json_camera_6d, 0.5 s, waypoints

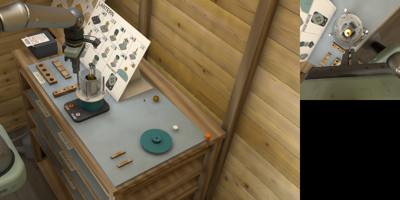R -290 -121 1466, -8 75 66, -17 64 -75, 6. Camera 1100, 8 -75 -66
{"arm": {"position": [-0.290, -0.121, 1.466], "rotation": [0.983, 0.170, -0.072, -0.166, 0.642, -0.749], "gripper": 0.006}}

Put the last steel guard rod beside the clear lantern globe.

{"arm": {"position": [-0.291, -0.115, 1.472], "rotation": [0.983, 0.170, -0.072, -0.166, 0.642, -0.749], "gripper": 0.000}}
